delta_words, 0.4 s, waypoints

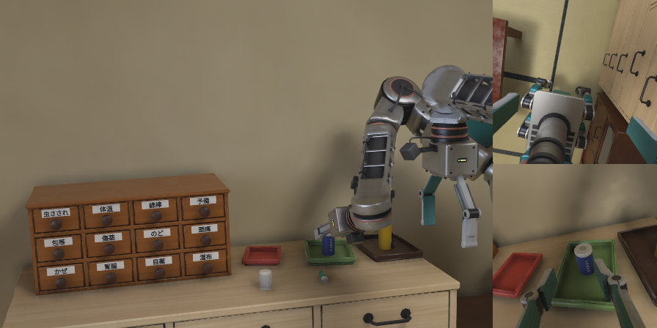R 194 486 1710, -23 43 87, 97 1 25, 56. L 356 373 1266, 0 100 0, -21 0 98, 144. Camera 570, -1 18 98, 100 4 0

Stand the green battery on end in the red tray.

R left 29 down 11 near 146 tipnear 31 cw 8 tipright 6 close 13 L away 1
